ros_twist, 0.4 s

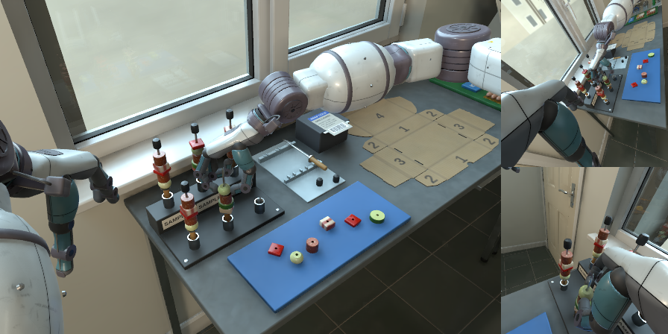R 746 57 927, -17 30 -94, 88 47 -1, 13, tips 24 34 134, 26 79 136, 9 55 79. L 693 384 1117, 0 0 -100, -54 84 0, 119, tips 22 14 152, 30 -130 154, 6 -130 154. Base. Camera 207 548 1576, 53 -57 -62, -75 -66 -3

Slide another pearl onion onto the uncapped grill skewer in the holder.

right_twist: {linear: {x: -0.001, y: -0.005, z: 0.048}, angular: {x: 0.00, y: 0.00, z: 0.00}}
right_gripper: {position: 0.024}
right_thumb: {thumb_x: 0.000, thumb_y: -0.022, thumb_z: 0.002}
right_index: {index_x: -0.003, index_y: 0.025, index_z: -0.002}
right_middle: {middle_x: 0.000, middle_y: -0.003, middle_z: 0.010}
left_twist: {linear: {x: 0.000, y: 0.000, z: 0.000}, angular: {x: 0.00, y: 0.00, z: 0.00}}
left_gripper: {position: 0.119}
left_thumb: {thumb_x: 0.000, thumb_y: 0.000, thumb_z: 0.000}
left_index: {index_x: 0.000, index_y: 0.000, index_z: 0.000}
left_middle: {middle_x: 0.000, middle_y: 0.000, middle_z: 0.000}
cmd_vel: {linear: {x: 0.000, y: 0.000}, angular: {z: 0.000}}
